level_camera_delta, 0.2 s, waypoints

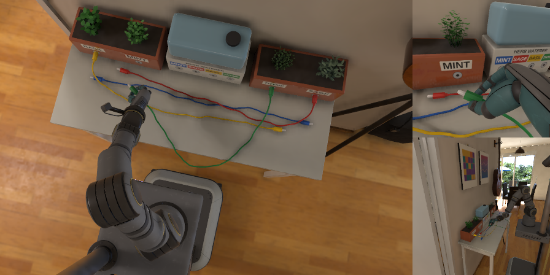R -210 1044 294, -42 78 46, 74 1 67, 4, tips 13 27 104, 14 50 105, 6 37 54. Base. Camera 1138, 2 99 14, 100 -2 0

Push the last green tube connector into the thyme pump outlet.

R558499504500522499496t501511497i502489496m500501499 B500500500
